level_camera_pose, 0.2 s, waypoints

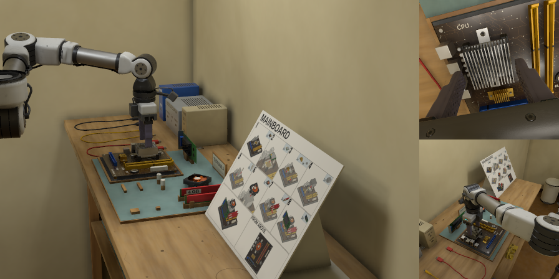R -190 647 1994, 0 100 0, 30 0 -95, 65. Camera 728, 0 31 95, 100 0 0
R453662748500600500530500405065

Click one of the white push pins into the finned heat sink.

R453658748500600500530500405058
